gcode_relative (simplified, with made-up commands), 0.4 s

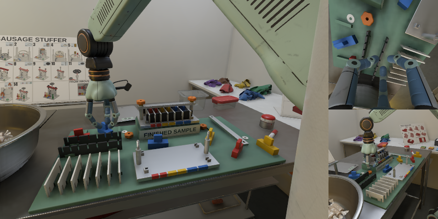R 482 254 983, 0 -1 -100, -95 31 0, 23, tips 0 -20 147, 17 9 147, -17 10 147. Base. Camera -62 267 1225, 86 -36 -35, -38 -92 2

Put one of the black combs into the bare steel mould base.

G91 G1 X6.0 Y37.8 Z-25.2 A-0.2 B0.2 C8.5 S23.5
